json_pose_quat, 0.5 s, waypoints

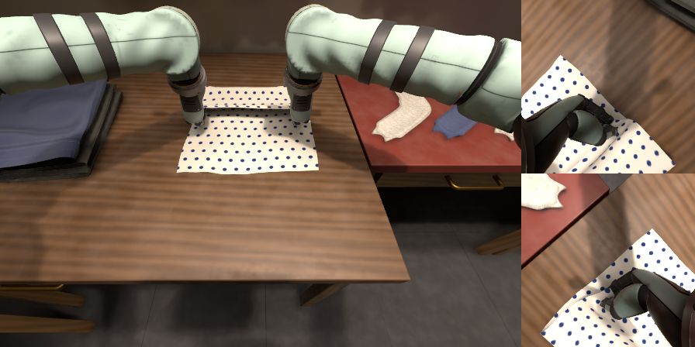R 730 -84 794, 82 1 -57, -57 0 -82, 0, tips 14 42 101, 18 46 105, 6 46 105. L 729 142 791, 82 1 -58, 58 0 82, 0, tips 14 -40 102, 18 -45 105, 5 -41 103. Base. Head 0 29. Camera 306 0 1112, 59 0 -81, 0 -100 0
{"right": {"position": [0.730, -0.084, 0.794], "rotation": [0.330, -0.627, 0.626, -0.325], "gripper": 0.000, "thumb": [0.014, 0.042, 0.101], "index": [0.018, 0.046, 0.105], "middle": [0.006, 0.046, 0.105]}, "left": {"position": [0.729, 0.142, 0.791], "rotation": [0.322, 0.627, 0.629, 0.327], "gripper": 0.000, "thumb": [0.014, -0.040, 0.102], "index": [0.018, -0.045, 0.105], "middle": [0.005, -0.041, 0.103]}, "base": [0.000, 0.000, 0.000], "head": [0.002, 0.499]}

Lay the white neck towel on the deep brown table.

{"right": {"position": [0.725, -0.088, 0.789], "rotation": [0.326, -0.625, 0.630, -0.324], "thumb": [0.017, 0.066, 0.086], "index": [0.016, 0.025, 0.093], "middle": [0.004, 0.035, 0.099]}, "left": {"position": [0.723, 0.144, 0.787], "rotation": [0.320, 0.628, 0.630, 0.326], "thumb": [0.018, -0.067, 0.085], "index": [0.016, -0.024, 0.093], "middle": [0.004, -0.034, 0.099]}, "base": [0.000, -0.001, 0.000]}
